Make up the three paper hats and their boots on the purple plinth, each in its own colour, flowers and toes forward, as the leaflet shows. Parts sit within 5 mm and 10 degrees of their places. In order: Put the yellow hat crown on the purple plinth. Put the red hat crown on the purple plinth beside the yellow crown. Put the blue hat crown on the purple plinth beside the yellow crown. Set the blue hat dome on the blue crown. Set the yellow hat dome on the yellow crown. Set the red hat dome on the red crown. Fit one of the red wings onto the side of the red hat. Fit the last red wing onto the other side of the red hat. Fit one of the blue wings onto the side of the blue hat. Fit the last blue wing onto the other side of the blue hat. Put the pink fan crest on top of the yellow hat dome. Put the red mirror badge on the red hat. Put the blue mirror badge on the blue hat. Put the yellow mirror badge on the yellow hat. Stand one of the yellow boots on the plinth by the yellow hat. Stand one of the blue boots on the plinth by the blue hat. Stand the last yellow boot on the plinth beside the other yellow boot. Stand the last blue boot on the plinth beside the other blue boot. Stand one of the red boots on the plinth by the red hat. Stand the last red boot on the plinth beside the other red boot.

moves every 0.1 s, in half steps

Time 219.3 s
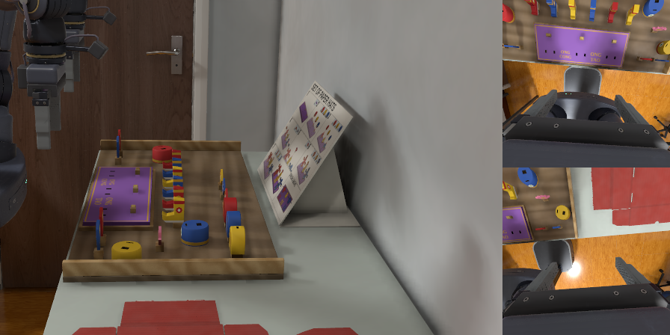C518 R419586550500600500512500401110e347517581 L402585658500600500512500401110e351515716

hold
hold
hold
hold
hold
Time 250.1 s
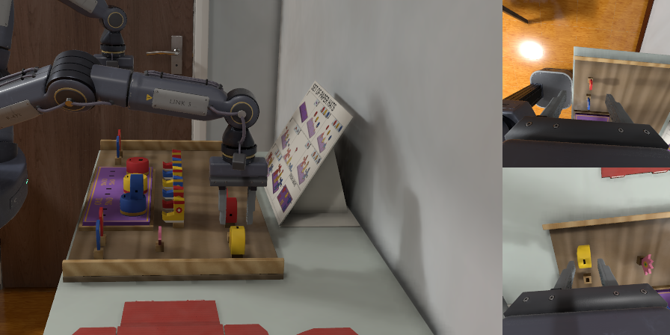C518 R499639589499600500401500489042e422568584 L407616757500600500599500512074e344517731

R500542500
R499524502
hold
hold
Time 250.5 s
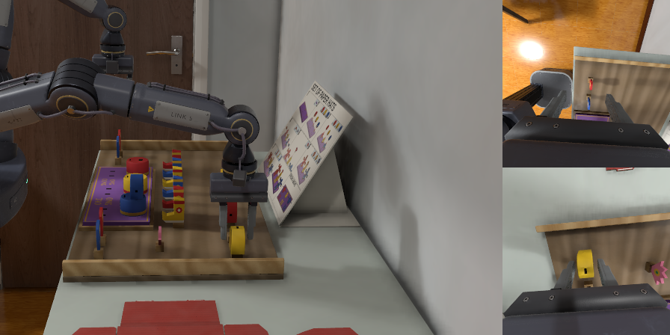C518 R499645589500600500401500489042e422571584 L407616757500600500599500512074e344517731

hold
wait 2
R498498499500498500482
hold
R498500501500500500500
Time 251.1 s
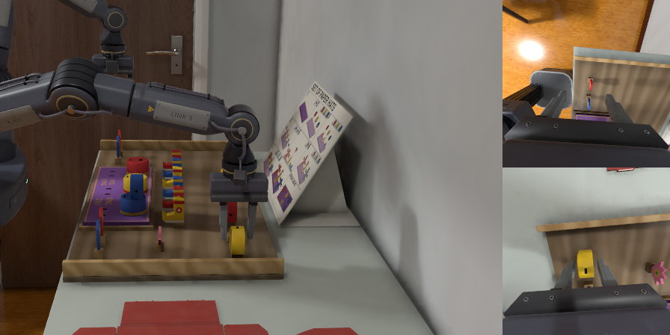C518 R500645589500600500401500488042e422571584 L407616757500600500599500512074e344517731

hold
hold
hold
R496488499
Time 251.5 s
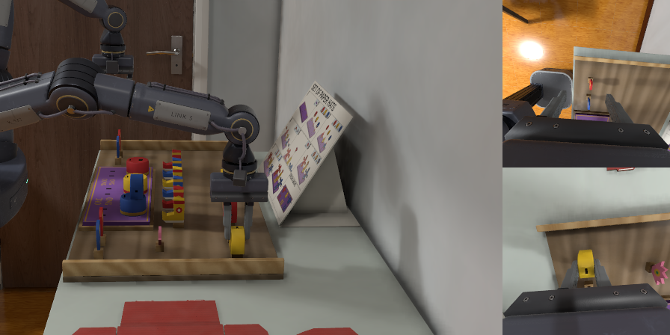C518 R500645589500600500401500488027e422571584 L407616757500600500599500512074e344517731

R496470499
R492446506
R485428516
R468422538
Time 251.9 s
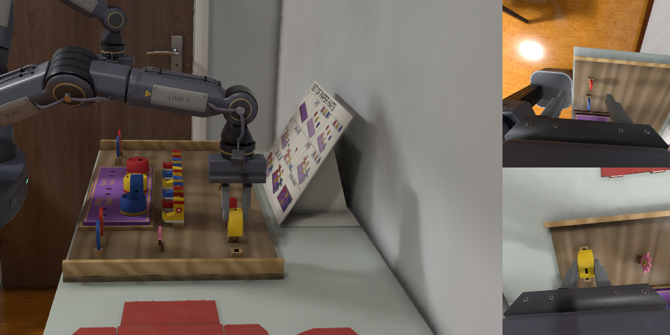C518 R498634591500600500401500488027e421565584 L407616757500600500599500512074e344517731

R446430567
R429448591e455422503
R421466602e458434506
R421482604
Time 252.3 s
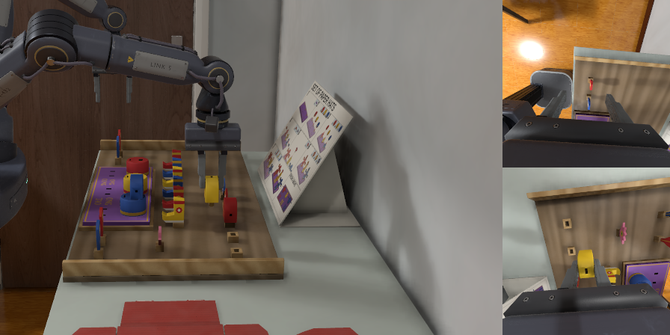C518 R483624610501600499401501488027e411549585 L406616757500600500599500512074e344517731

R421492604
R420496606
R418498607
R418498605
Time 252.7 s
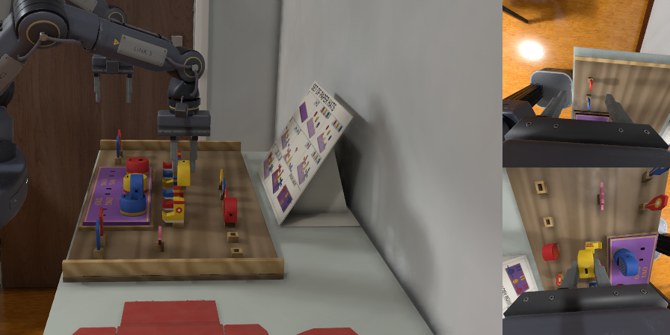C518 R467624631501600499401500488027e405540591 L407616757500600500599500512074e344517731

R421498604e488480532
R420498607e491484537
R420500606e494486542
R421500602e494488546
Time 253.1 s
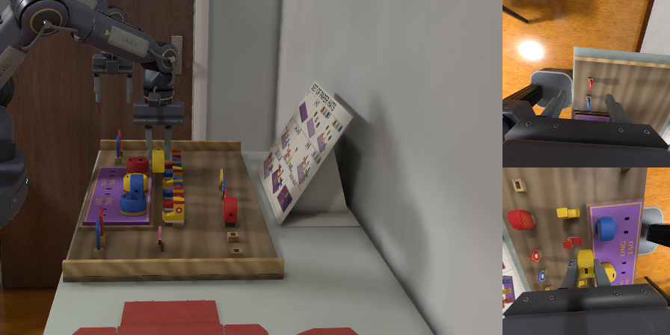C518 R450624653500600499401500488027e402535598 L407616757500600500599500512074e344517731

R428504593
R439510580
R450520562
R468526538
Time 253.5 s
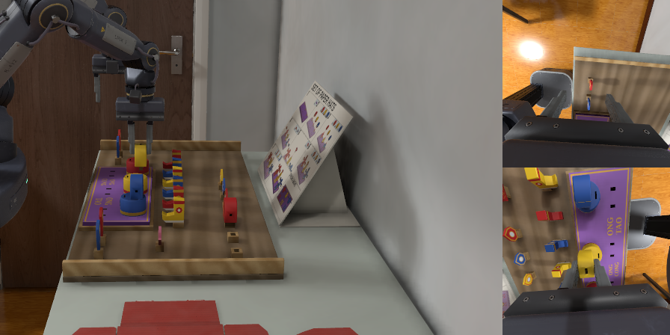C518 R438627669500600500401500488027e401534607 L407616757500600500599500512074e344517731

R484528518
R495520503
hold
hold
